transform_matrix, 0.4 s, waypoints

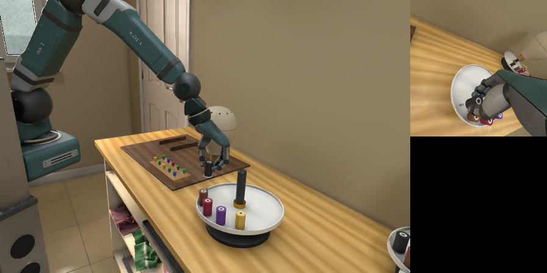R 254 -490 975, -7 20 -98, 34 -92 -21, 17, tips 15 29 124, 24 60 126, 6 63 125. Camera -417 -800 1308, 85 42 -32, 45 -89 3
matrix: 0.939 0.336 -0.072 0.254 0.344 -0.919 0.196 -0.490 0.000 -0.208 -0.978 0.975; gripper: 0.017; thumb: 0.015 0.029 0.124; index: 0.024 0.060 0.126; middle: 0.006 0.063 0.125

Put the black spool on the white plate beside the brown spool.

matrix: 0.941 0.330 -0.074 0.252 0.338 -0.922 0.190 -0.492 -0.005 -0.203 -0.979 0.969; gripper: 0.003; thumb: 0.017 0.045 0.120; index: 0.022 0.052 0.123; middle: 0.006 0.055 0.122
